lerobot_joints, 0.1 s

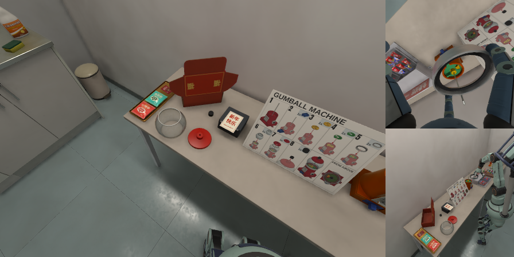R joints 64 12 109 23 53 -80, 250 -383 287, 22 1 -98, 97 6 22, 142, tips 0 -108 127, 72 38 145, -70 37 145. Torso joints 278. Base. Camera 42 226 736, 55 12 -83, 22 -98 0
{"j1.pos": 63.5, "j2.pos": 11.8, "j3.pos": 108.6, "j4.pos": 23.4, "j5.pos": 53.1, "j6.pos": -80.4, "grip.pos": 100, "thumb_x.pos": 0.0, "thumb_y.pos": -107.9, "thumb_z.pos": 127.5, "index_x.pos": 72.4, "index_y.pos": 37.7, "index_z.pos": 144.5, "middle_x.pos": -69.8, "middle_y.pos": 36.6, "middle_z.pos": 145.5, "t1.pos": 277.5, "forward.pos": 0.0, "left.pos": 0.0, "turn_left.pos": 0.0}

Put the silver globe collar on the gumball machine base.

{"j1.pos": 63.4, "j2.pos": 16.1, "j3.pos": 97.1, "j4.pos": 22.2, "j5.pos": 59.6, "j6.pos": -78.8, "grip.pos": 100, "thumb_x.pos": 0.0, "thumb_y.pos": -108.6, "thumb_z.pos": 126.7, "index_x.pos": 53.2, "index_y.pos": 34.5, "index_z.pos": 149.5, "middle_x.pos": -50.4, "middle_y.pos": 33.1, "middle_z.pos": 149.6, "t1.pos": 277.6, "forward.pos": -0.1, "left.pos": -0.1, "turn_left.pos": 0.0}
